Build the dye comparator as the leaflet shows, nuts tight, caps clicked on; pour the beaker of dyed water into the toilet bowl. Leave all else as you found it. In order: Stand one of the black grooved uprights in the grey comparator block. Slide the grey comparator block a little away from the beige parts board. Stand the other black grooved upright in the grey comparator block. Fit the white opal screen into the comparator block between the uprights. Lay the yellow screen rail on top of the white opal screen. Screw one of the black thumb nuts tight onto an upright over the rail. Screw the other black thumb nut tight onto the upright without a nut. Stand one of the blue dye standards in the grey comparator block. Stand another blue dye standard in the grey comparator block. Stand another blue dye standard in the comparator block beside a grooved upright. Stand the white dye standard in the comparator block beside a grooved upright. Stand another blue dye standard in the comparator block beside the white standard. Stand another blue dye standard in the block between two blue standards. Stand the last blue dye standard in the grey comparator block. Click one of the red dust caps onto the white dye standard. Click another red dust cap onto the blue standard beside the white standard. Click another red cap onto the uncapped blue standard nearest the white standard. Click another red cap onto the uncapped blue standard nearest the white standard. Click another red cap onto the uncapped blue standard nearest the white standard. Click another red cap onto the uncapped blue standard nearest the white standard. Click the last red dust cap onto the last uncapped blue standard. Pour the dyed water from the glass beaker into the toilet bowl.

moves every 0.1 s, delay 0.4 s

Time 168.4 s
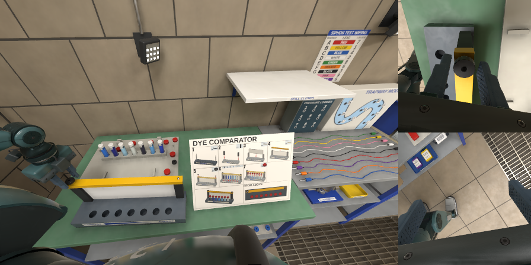C540 R601645250509594533597500474110e602565162 L385616322500600500507500600035e369530256 E515540

hold
hold
hold
L500500500500514500500
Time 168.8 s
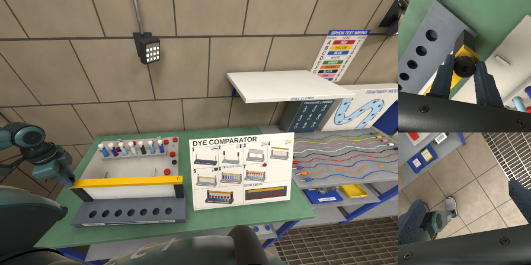C540 R601645250509594533597500474110e602565162 L386616322500600500453500588026e369530256 E515540

L500500500500537500500e499503497
L500500500500555499500
L500500500500561499500
L500500500500563499500
L500500500500562499500
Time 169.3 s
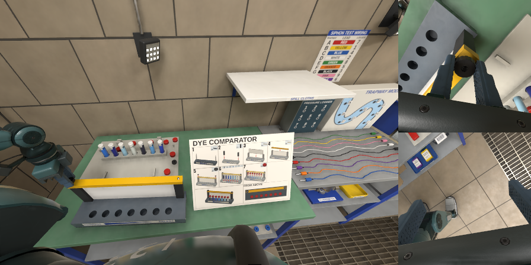C540 R601645250509594533597500474110e602565162 L386616322500600500458500591026e369530256 E515540

L500500500500562499500
L500500501500562499500
L500500501500563499500e500502500
L500500501500563499500
